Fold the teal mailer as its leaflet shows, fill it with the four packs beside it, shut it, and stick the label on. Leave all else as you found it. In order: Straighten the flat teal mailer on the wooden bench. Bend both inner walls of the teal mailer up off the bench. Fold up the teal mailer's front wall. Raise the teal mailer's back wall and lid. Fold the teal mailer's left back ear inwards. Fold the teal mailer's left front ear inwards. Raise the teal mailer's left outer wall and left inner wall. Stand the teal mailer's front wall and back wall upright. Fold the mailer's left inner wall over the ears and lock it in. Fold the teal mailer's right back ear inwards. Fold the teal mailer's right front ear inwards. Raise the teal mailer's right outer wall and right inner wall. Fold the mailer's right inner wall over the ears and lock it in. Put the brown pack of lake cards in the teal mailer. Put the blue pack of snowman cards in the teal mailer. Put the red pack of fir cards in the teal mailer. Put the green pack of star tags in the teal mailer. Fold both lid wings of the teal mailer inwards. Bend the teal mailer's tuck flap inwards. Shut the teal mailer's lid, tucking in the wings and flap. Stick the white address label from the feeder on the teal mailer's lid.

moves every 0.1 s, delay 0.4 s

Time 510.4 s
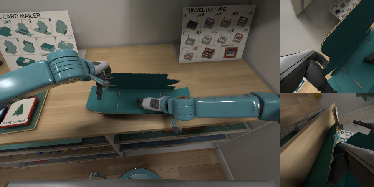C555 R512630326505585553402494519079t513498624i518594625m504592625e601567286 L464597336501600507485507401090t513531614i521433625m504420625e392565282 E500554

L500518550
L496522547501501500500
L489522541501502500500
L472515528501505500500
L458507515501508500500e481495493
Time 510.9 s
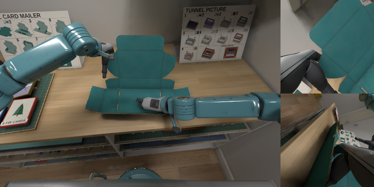C555 R512630326505585553402494519079t513498624i518594625m504592625e601567286 L464597363501600506485506401089t513531614i521433625m504420625e403562291 E500554

L459502504501512501500e475493489
L470500496500515501500
L480500492500516501500
L485500489500517502500
L487499488500518502500
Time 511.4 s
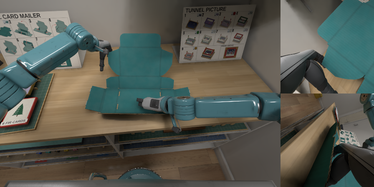C555 R512630326505585553402494519079t513498624i518594625m504592625e601567286 L454605380502600506478506403089t513531614i521433625m504420625e406562293 E500554

L488498489499517502500
L493499493499511501500
hold
hold
hold
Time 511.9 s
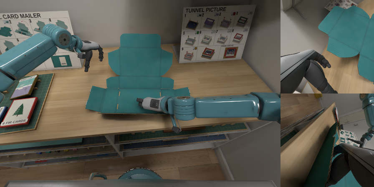C555 R512630326505585553402494519079t513498624i518594625m504592625e601567286 L443605375501600507450506414089t513531614i521433625m504420625e397560288 E500554

hold
L502505488497493501500t501486507i500479501m500487500
L505509475494487501500t501476510i500470500m500482500
L506511469493484502500t502482508i500466499m500478500
L507511470493484502500t501492504i500478498m500484500
L508512472493484501500
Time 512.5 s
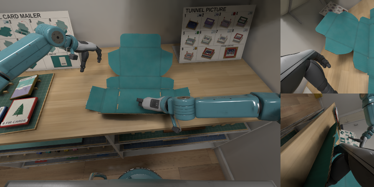C555 R512630326505585553402494519079t513498624i518594625m504592625e601567286 L441604373500600506442505419089t513531614i521433625m504420625e396560287 E500554

L507516476493485501500t500501500
L510524487496491501500
L514532498e511511504
L520527503
L524516500
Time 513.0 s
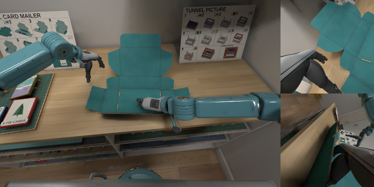C555 R512630326505585553402494519079t513498624i518594625m504592625e601567286 L444609358497600494465494406096t515512623i522395624m504395625e391562282 E500554

L515504489501504500500
L503495478503508500500
L495493472504511500500
L496496470504514500500i500501500
L499498474504516501500
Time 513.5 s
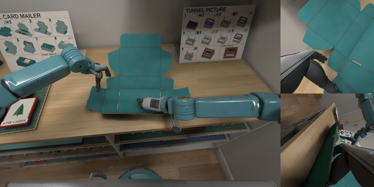C555 R512630326505585553402494519079t513498624i518594625m504592625e601567286 L453621354497599490473490404096t515512623i522395624m504394625e396567284 E500554

L503500478504517502500
L507501484505518502500i500499500
L511501488506519502500
L517502490506520502500i502498500
L522503493506521502500i503499500m502498499
